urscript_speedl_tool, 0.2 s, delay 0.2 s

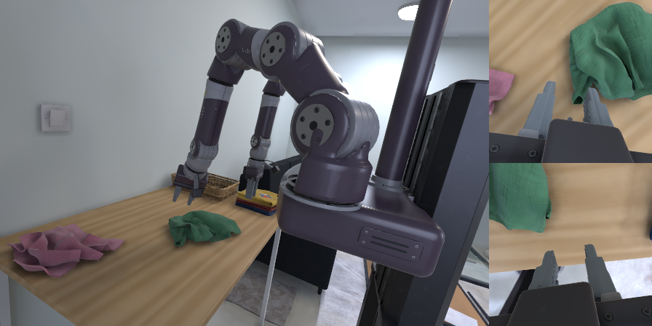R 72 315 935, -3 100 1, 34 0 94, 36. L -164 295 742, -29 86 42, 95 21 23, 38. Base. Camera 463, 3 19 98, 99 -14 0

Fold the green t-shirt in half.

speedl(in_tool([-0.004, -0.063, 0.078, 0.02, -0.05, 0.04]), a=5) # right
rq_move(158) # right
speedl(in_tool([-0.009, 0.010, 0.082, -0.17, -0.37, -0.27]), a=5) # left
rq_move(153) # left
set_base([0.000, 0.000, 0.00])
